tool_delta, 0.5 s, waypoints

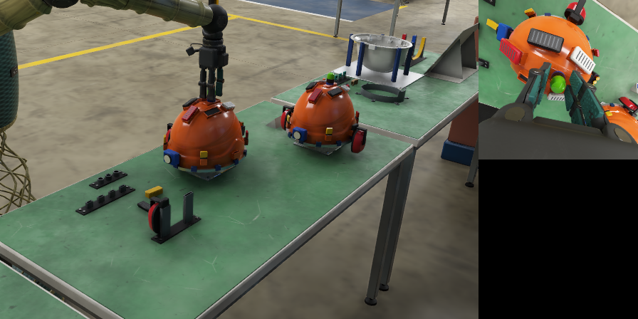R -56 611 1766, 0 100 0, 46 0 89, 37. Base. Camera 875, 2 43 90, 100 -5 0

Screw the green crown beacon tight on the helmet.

R499500500500500478463 B500500500
